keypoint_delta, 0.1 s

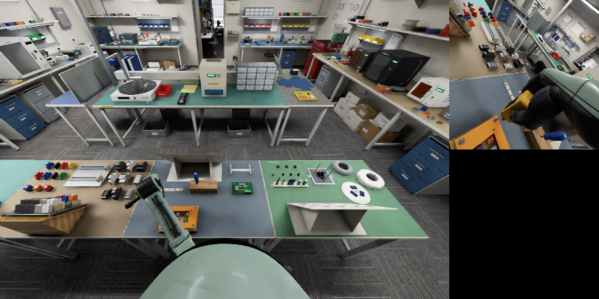R -368 736 405, 4 100 6, -55 -3 83, 35, tips 31 27 149, 30 82 151, 7 79 149, -13 52 67. Base. Head 0 45. Camera 983, 0 71 71, 100 0 0

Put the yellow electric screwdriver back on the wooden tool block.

R501497499491500516504500489t498527493i499485496m500490496r500500500 B500500500 E500500
